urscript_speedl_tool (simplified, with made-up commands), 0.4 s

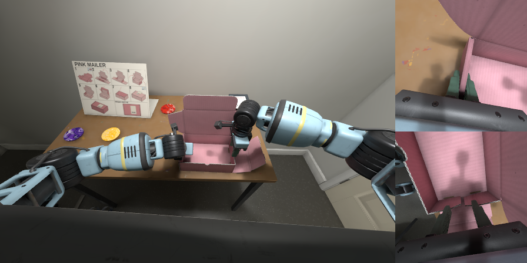R 158 510 332, -1 100 1, 2 -1 100, 45. L -71 551 355, 3 86 50, 100 0 -5, 9. Base. Camera 1373, 0 76 65, 100 0 0

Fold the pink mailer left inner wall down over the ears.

right: speedl(in_tool([0.001, 0.001, 0.000, 0.00, 0.00, 0.00]), a=5)
right: rq_move(149)
left: speedl(in_tool([-0.017, 0.000, 0.044, 0.00, 0.00, 0.00]), a=5)
left: rq_move(239)
set_base([0.000, 0.000, 0.000])
